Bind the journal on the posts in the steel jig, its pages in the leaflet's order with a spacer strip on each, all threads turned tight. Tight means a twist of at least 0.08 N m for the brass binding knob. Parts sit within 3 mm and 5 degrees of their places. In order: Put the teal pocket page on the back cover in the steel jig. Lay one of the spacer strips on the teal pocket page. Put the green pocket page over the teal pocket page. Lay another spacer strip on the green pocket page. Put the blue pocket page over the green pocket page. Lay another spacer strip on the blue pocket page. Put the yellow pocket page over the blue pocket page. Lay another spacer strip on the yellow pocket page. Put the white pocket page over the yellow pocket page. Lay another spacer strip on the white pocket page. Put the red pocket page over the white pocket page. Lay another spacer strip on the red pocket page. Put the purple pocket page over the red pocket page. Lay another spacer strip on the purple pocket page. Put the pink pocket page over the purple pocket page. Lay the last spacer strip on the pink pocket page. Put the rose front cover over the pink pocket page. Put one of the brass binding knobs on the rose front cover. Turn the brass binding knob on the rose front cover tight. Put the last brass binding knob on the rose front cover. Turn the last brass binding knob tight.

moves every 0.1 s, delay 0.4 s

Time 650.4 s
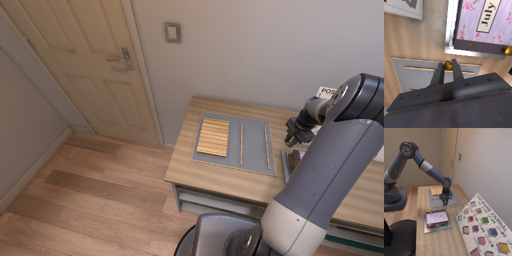C551 R617660359500600500522501402021e581548305

R513503483500491500500
R509506488499496500500
R504505494
R501501498500500499500
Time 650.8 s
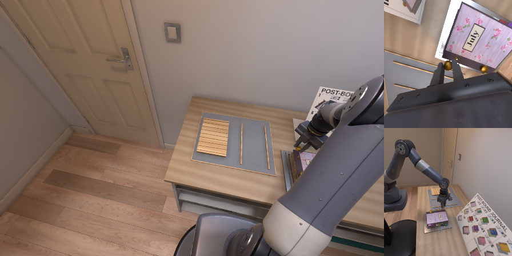C551 R625657349500600501546501411021e584545298

hold
hold
hold
hold
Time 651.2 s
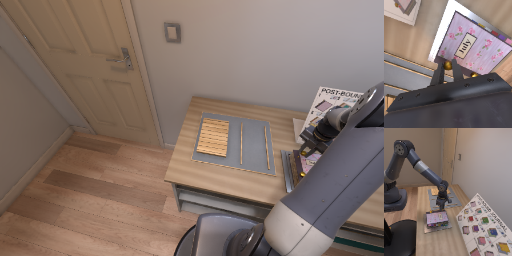C551 R628659346500600500549500413021e586546297

hold
R494502498
R490505497
R492505498
R497504499
R499504499
R500503499
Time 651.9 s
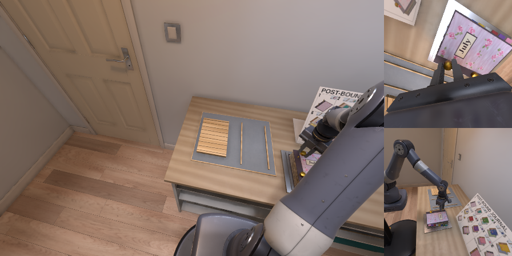C551 R627660346500600500549500413021e585545297

R500503500
R500503500
R499503499
R499502499
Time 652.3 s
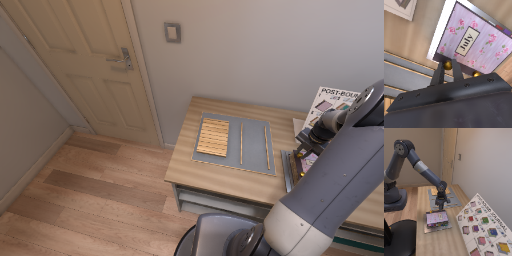C551 R625662346500600500549500413021e585546298

hold
hold
R500500499
hold
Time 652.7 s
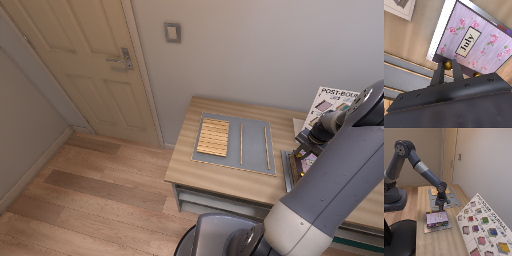C551 R625664346500600500549500413021e585546299

hold
hold
hold
R500499500500520500500
R500499500501540500500
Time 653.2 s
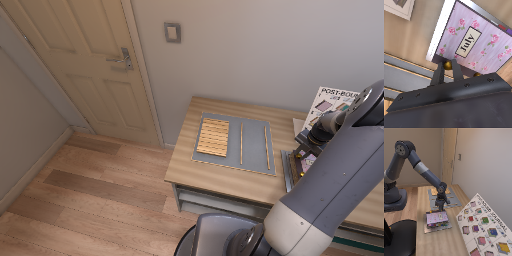C551 R625664346500600500549500413021e585547299

R500499500501547500500
R500499499501548500500
R500499500501549500500
R500499500501548500500
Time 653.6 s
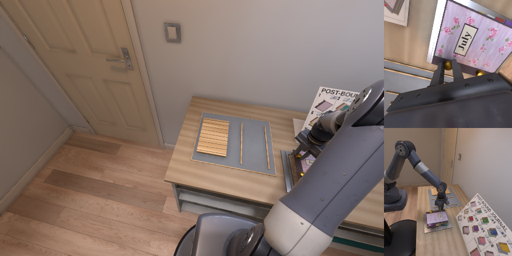C551 R625664346500600500530500405021e586547299

R500499500501548500500
R500498500501547500500
R500498500501547500500
R500498500501548500500
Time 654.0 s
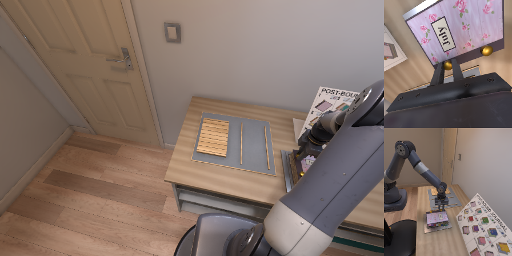C551 R625664346500600500450500414021e586547299

R500498500501548500500
R500498500501548499500
R500498500501548499500
R501498500500545500500
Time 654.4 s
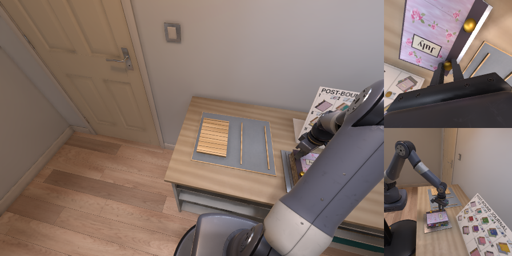C551 R625664345500600500408500460021e586547299

R501498500500528500500
R501499500501509499500
hold
hold
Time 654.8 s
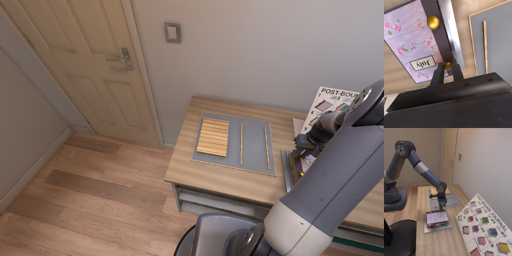C551 R625664345500600500405500531021e585547299

R500499500500499500510
R500499500500499500507
R500499500
hold
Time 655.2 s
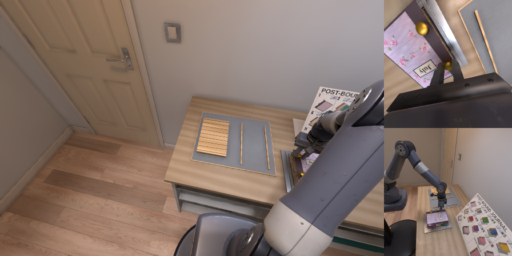C551 R625664345500600500412500547021e586547299

R500499499500496500500
R500500499500477500500
R500500499500456500500
R499500499500447500500
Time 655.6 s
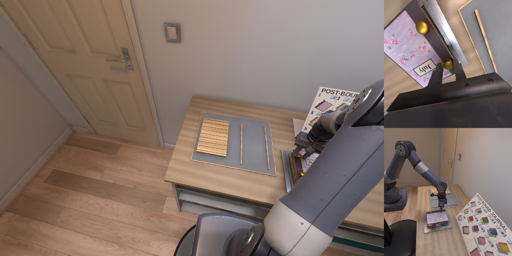C551 R625664346500600500411500546028e586547299

R499499499500445500500
R500499499500445499500
R500499499500445499500
R500499500499445500500
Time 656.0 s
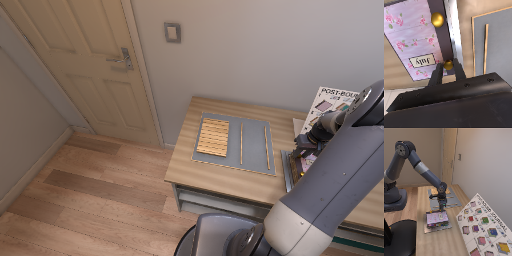C551 R625664346500600500400500503028e586547299

R500500500499445500500
R499500499500446500500
R499499499500446500500
R500499499499446500500
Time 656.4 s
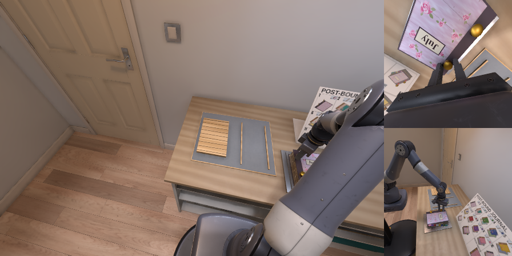C551 R625664346501600500439500421028e585546299

R500500499499445500500
R500500500500445500500
R500499500500446500500
R500499499499445500500
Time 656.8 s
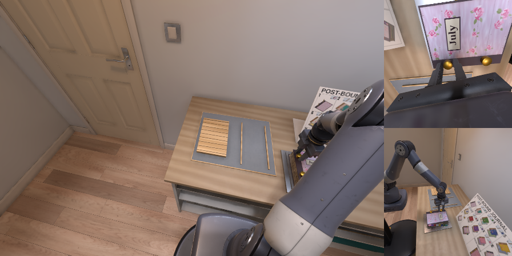C551 R625664346500600500517500401028e585546299

R499499499499445500500
R499500499500446500500
R500500499500446500500
R500499499500445500500
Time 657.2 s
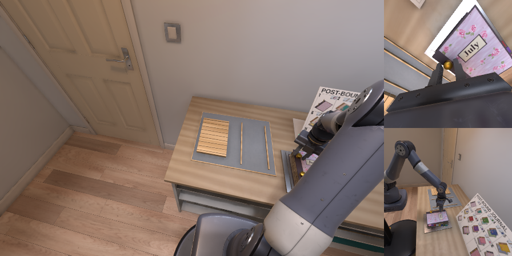C551 R625664346500600500585500447028e586547299

R500499500500445500500
R500499500500446500500
R500500499499446499500
R500500499499446499500
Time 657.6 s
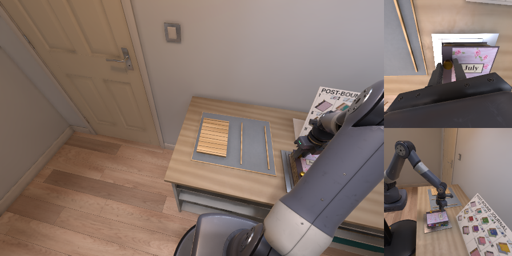C551 R625664346499600500596501527028e586547299

R499499499500445500500
R500499499500445500500
R500499499500445500500
R500500500500445500500
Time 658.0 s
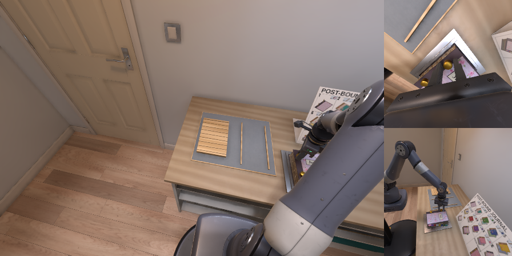C551 R625664346500600499545501590028e586547299

R500499500500449500500
R500499499500468500500
hold
R499500499500499500500
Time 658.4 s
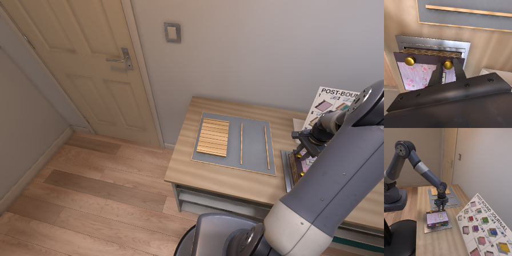C551 R625664346500600500473500596028e586547299

R499500500500500500472
hold
R500499499
hold
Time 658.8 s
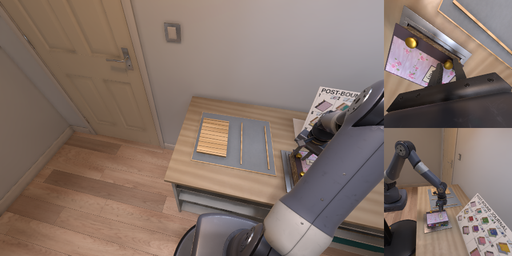C551 R625664346500600500439500579028e586547299

R500499499500504500500
R500499499500524500500
R500499499500544500500
R500499499500553500500
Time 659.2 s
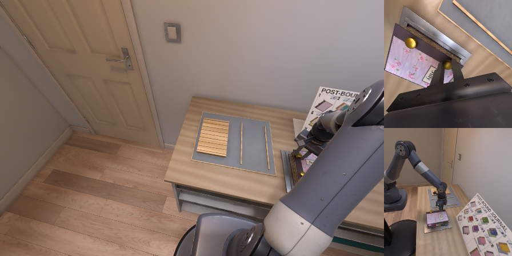C551 R625664346500600500439500579021e586547299

R500499499500554500500
R500499499500555500500
R500499499501554500500
R500499499501554500500
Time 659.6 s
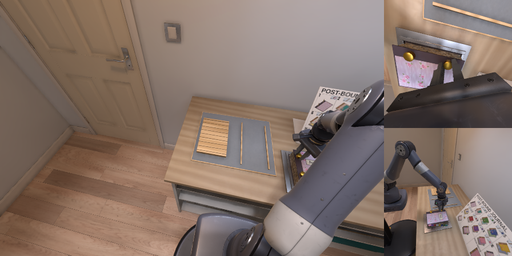C551 R625664346500600500489500599021e586547299

R500499499500555500500
R500499499500556500500
R500499499500556500500
R500499499500555500500
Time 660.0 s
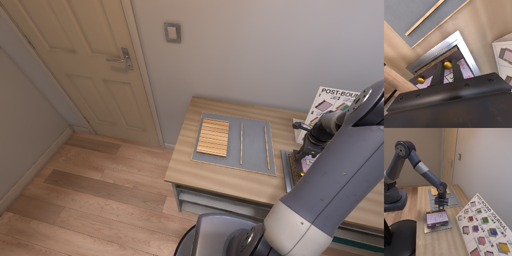C551 R625664346499600500558500581021e586547299

R500499499501555500500
R500499499501554500500
R500499499500555500500
R500499500500555500500
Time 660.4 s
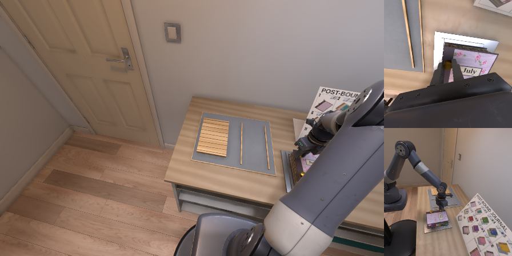C551 R625664346499600500600501500021e586547299

R500499500500555500500
R500499500501555500500
R500499499501554500500
R500499499501555500500
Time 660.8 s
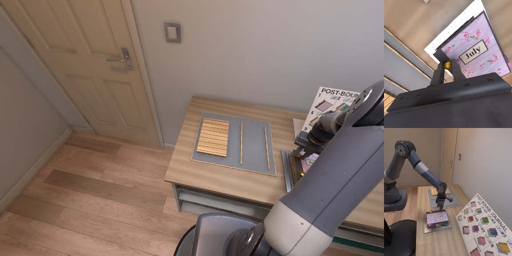C551 R625664346500600500567500426021e586547299

R500499499501554500500
R500499499501554500500
R500499499500555500500
R500499499500554500500
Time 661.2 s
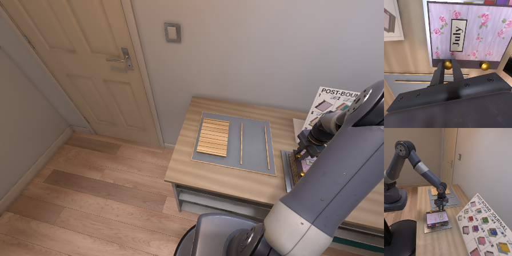C551 R625664346500600500490500401021e586547299

R500499500501554500500
R500499500501554500500
R500499499500555499500
R500498499500555499500
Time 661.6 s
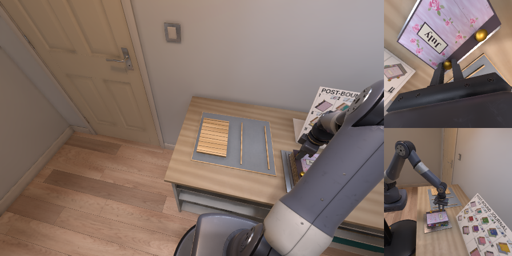C551 R625664346500600500419500441021e586547299

R500498499501550500500
R500499499501531500500
R500499500500511500500
hold
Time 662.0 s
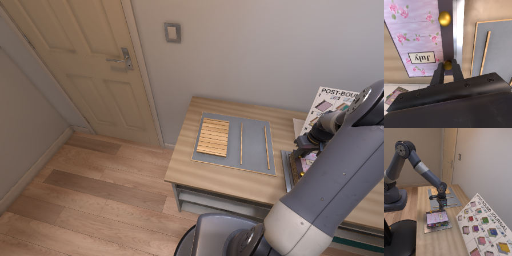C551 R625664346500600499402500520021e586547299

hold
R500498499500499500510
R500498499500499500507
hold
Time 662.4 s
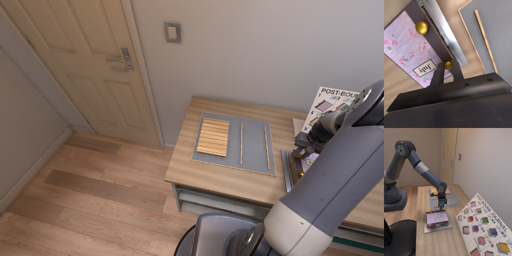C551 R625664346500600500412500547021e586547299

hold
R499500499500496500500
R499500499500477500500
R500500500500457500500
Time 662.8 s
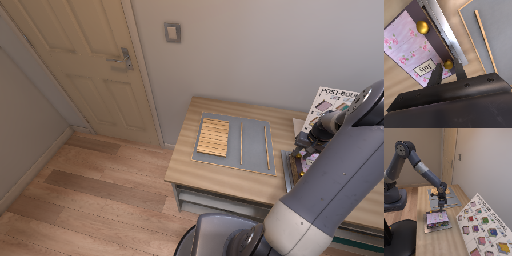C551 R625664346500600500411500546031e586547299

R500500500500447500500
R500500499500445500500
R500499499500446500500
R500499499500445499500
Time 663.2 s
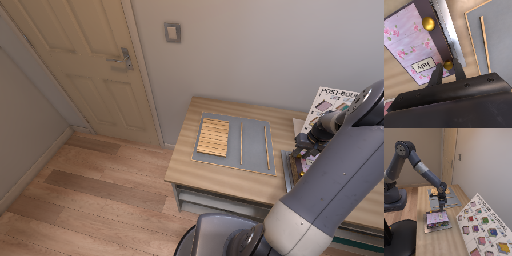C551 R625664346500600500403500523028e586547299

R499499500500445499500
R499499500499445500500
R500500499499446500500
R500500499500446500500
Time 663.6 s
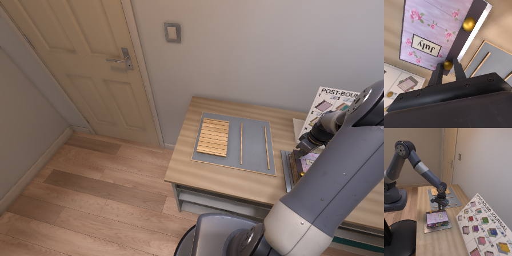C551 R625664346501600500423501436028e585546299

R500499499500446500500
R500499499499445500500
R500500499499444500500
R499500500500445500500
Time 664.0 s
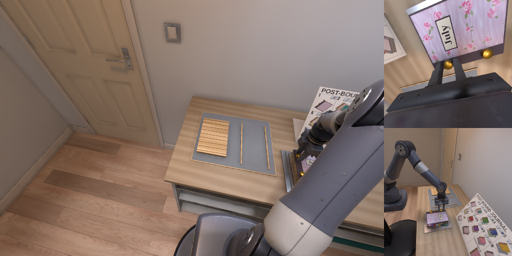C551 R625664346501600500486500401028e585546299

R499499500500446500500
R500499499499444500500
R500499499499446500500
R500500499500445500500
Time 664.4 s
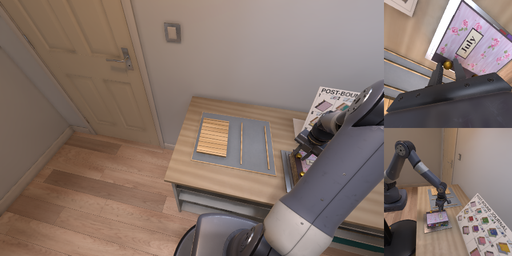C551 R625664346500600500564500423028e586547299

R500500499500446500500
R500499499500446500500
R499499500500446500500
R500499500500446500500
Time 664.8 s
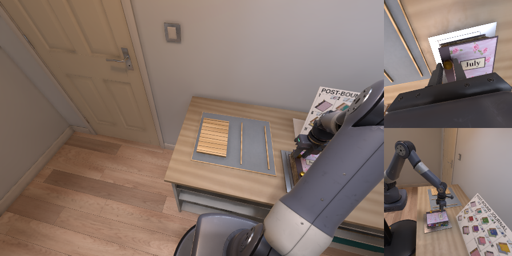C551 R625664346500600500600500507028e586547299

R500500499499444499500
R500500499500445499500
R499499499500445500500
R500499499499445500500
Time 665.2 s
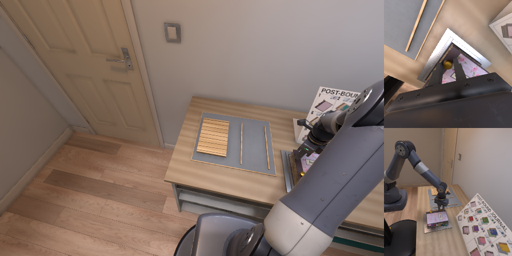C551 R625664346499600500563501578028e586547299

R500499500499445500500
R500500500500449500500
R500499499500468500500
R500499499500488500500
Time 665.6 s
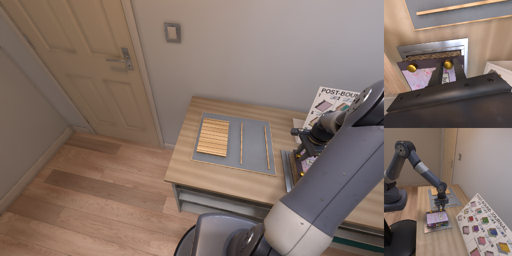C551 R625664346500600500494500600028e586547299

hold
R499500499500500500472
hold
hold
